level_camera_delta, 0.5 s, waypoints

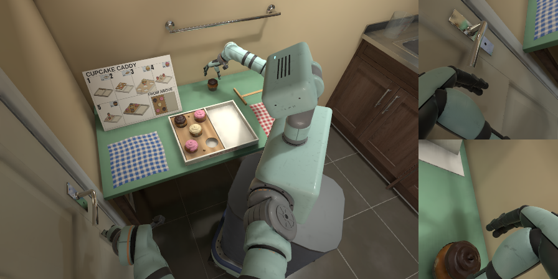R 31 821 1123, 0 100 0, -92 0 40, 76, tips 12 -5 105, 18 84 106, 3 84 105. L -230 702 181, 0 100 0, 91 0 -41, 81, tips 13 10 103, 18 -89 104, 3 -90 105. Base. Camera 1717, 1 78 62, 100 -2 0

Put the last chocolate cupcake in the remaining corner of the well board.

R499558500500500500484t500509500i500492500m500492500 L500500500 B500500500
